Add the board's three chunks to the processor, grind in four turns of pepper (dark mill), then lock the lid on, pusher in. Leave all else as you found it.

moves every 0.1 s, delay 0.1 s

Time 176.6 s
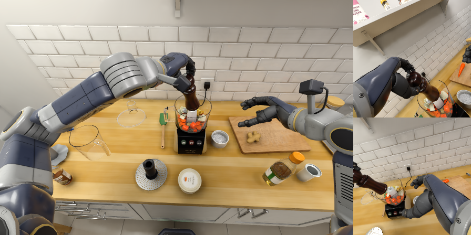C546 R550582329432567531541500591075t515502624i523591626m506591625r490540566l478539559e602612252 L504563349536583542461554425042t515483624i524426625m507426626r490457556l478458551e405572305 E502546

hold
hold
hold
hold
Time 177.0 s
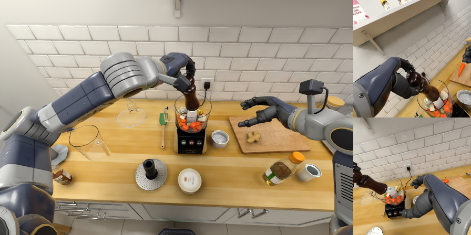C546 R550582329432567531541500591075t515502624i523591626m506591625r490540566l478539559e602612252 L504563349536583542461554425042t515483624i524426625m507426626r490457556l478458551e405572305 E502546

hold
hold
hold
L488497503499498500500
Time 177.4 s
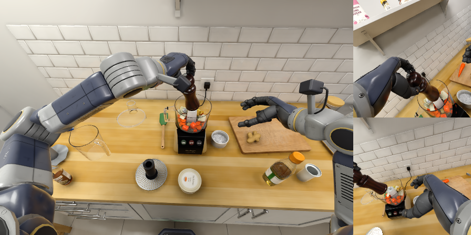C546 R550582329432567531541500591075t515502624i523591626m506591625r490540566l478539559e602612252 L504563349536583542461554425042t515483624i524426625m507426626r490457556l478458551e405572305 E502546

L476495509499496501500e487496492
L464492514499494502500e481494488
L456490517498492502500e480493486
L452490519498491501500e479495484
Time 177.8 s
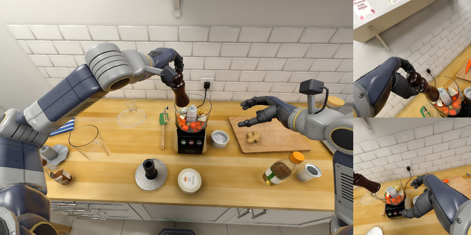C546 R550582329432567531541500591075t515502624i523591626m506591625r490540566l478539559e602612252 L492561355531585543466552422042t515483624i524426625m507426626r490457556l478458551e399570302 E502546

L451492520498490502500
L452497520497490502500
L452503520497490502500
L453512519498490502500e485507483
